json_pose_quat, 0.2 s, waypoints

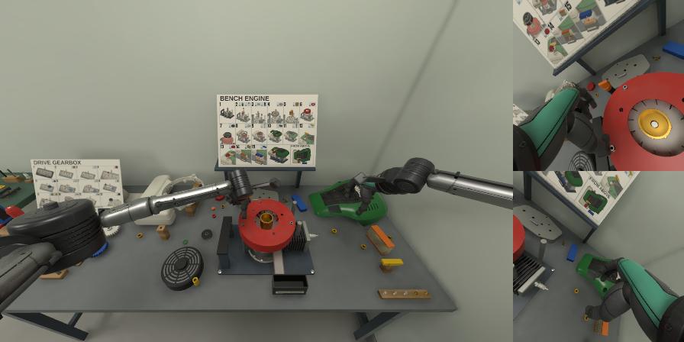R 497 -331 273, -1 0 -100, 100 0 -1, 59, tips 15 10 125, 24 84 126, 6 84 126, -10 40 66, -21 39 59. L 518 54 215, -6 1 -100, -97 -24 5, 38, tips 16 -10 116, 15 -82 114, 6 -44 74, -10 -41 66, -21 -40 59. Base. Head 0 35. Camera 95 0 701, 80 0 -59, 0 -100 0
{"right": {"position": [0.497, -0.331, 0.273], "rotation": [0.003, -0.706, -0.708, 0.001], "gripper": 0.059, "thumb": [0.015, 0.010, 0.125], "index": [0.024, 0.084, 0.126], "middle": [0.006, 0.084, 0.126], "ring": [-0.010, 0.040, 0.066], "little": [-0.021, 0.039, 0.059]}, "left": {"position": [0.518, 0.054, 0.215], "rotation": [0.013, 0.786, -0.617, -0.027], "gripper": 0.038, "thumb": [0.016, -0.010, 0.116], "index": [0.015, -0.082, 0.114], "middle": [0.006, -0.044, 0.074], "ring": [-0.010, -0.041, 0.066], "little": [-0.021, -0.040, 0.059]}, "base": [0.000, 0.000, 0.000], "head": [0.001, 0.620]}

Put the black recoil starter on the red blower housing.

{"right": {"little": [-0.021, 0.040, 0.059]}, "left": {"position": [0.496, 0.099, 0.195], "rotation": [0.012, 0.822, -0.568, -0.023], "gripper": 0.033, "thumb": [0.015, -0.014, 0.109], "index": [0.015, -0.080, 0.110], "little": [-0.022, -0.040, 0.059]}, "head": [0.002, 0.619]}
